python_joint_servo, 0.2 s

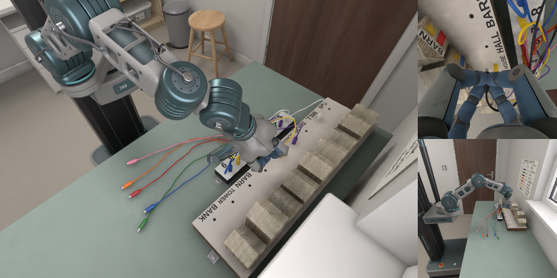R joints 49 -54 50 70 -33 39 -80, 699 69 872, 21 44 -87, -39 86 34, 6, tips 0 -10 153, 8 0 153, 0 14 156, -17 0 157. Torso joints 553. Camera 841 -270 1404, -43 41 -80, 74 68 -5
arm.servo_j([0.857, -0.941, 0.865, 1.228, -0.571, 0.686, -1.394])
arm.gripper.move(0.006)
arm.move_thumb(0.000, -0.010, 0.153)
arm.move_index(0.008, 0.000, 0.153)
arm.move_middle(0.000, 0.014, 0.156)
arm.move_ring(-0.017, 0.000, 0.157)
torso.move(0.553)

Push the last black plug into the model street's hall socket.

arm.servo_j([0.862, -0.949, 0.920, 1.234, -0.548, 0.624, -1.433])
arm.gripper.move(0.000)
arm.move_thumb(0.000, 0.004, 0.144)
arm.move_index(-0.014, 0.000, 0.137)
arm.move_middle(0.000, -0.015, 0.136)
arm.move_ring(0.015, 0.000, 0.136)
